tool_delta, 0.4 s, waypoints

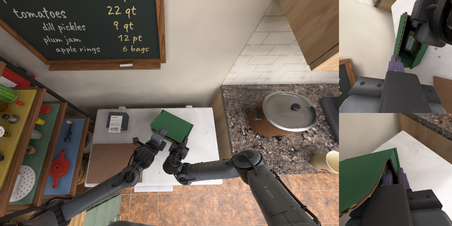R 86 848 160, 37 63 68, 87 2 -49, 20. L -30 740 178, 35 67 66, -31 75 -59, 2. Base. Camera 1829, 0 93 36, 100 0 0

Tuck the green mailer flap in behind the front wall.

R501501483501500499500 L500500501499500500498 B500500500
